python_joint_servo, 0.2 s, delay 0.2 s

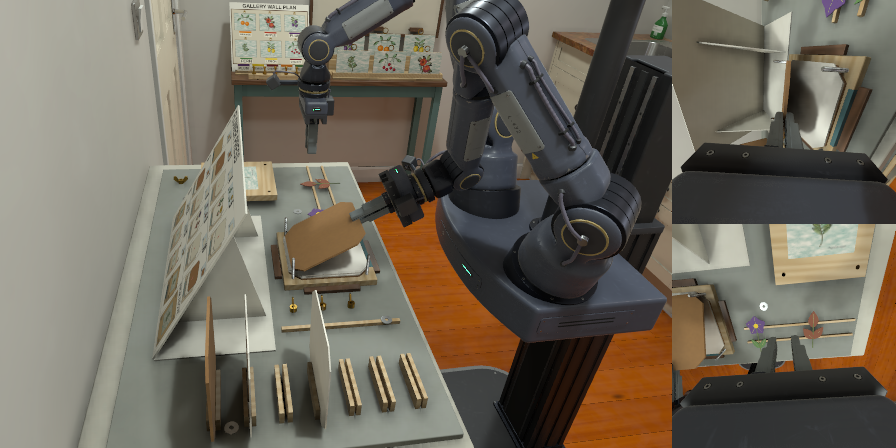R joints -16 21 -24 101 -14 57 1, 443 -277 159, 0 0 -100, -2 -100 0, 20. L joints -44 54 15 131 -116 77 66, 386 -36 112, 88 -1 -47, -47 1 -88, 3. Torso joints 533. Base. Camera 635 825 656, -20 -82 -53, -98 19 7
right.servo_j([-0.275, 0.372, -0.421, 1.770, -0.238, 0.996, 0.024])
right.gripper.move(0.020)
left.servo_j([-0.775, 0.945, 0.267, 2.295, -2.020, 1.342, 1.153])
left.gripper.move(0.003)
torso.move(0.533)
base.move(0.000, 0.000, 0.000)

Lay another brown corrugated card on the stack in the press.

left.servo_j([-0.772, 0.948, 0.264, 2.299, -2.034, 1.340, 1.157])
left.gripper.move(0.014)
